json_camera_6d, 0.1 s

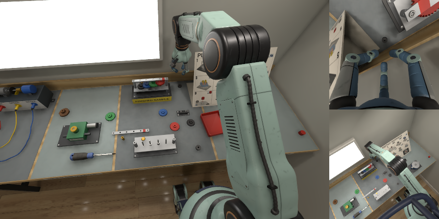R 90 -218 787, 7 47 88, -49 -75 44, 30, tips 0 -23 146, 20 11 147, -20 11 146. Base. Head -6 58. Camera 700, 0 -53 -85
{"arm": {"position": [0.090, -0.218, 0.787], "rotation": [-0.866, 0.464, -0.184, -0.495, -0.748, 0.442], "gripper": 0.030, "thumb": [0.000, -0.023, 0.146], "index": [0.020, 0.011, 0.147], "middle": [-0.020, 0.011, 0.146]}, "base": [0.000, 0.000, 0.000], "head": [-0.101, 1.007]}

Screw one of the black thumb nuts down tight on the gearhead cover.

{"arm": {"position": [0.093, -0.208, 0.814], "rotation": [-0.866, 0.466, -0.180, -0.495, -0.752, 0.435], "gripper": 0.030, "thumb": [0.000, -0.023, 0.146], "index": [0.020, 0.012, 0.146], "middle": [-0.020, 0.012, 0.147]}, "base": [0.000, 0.000, 0.000], "head": [-0.102, 1.007]}
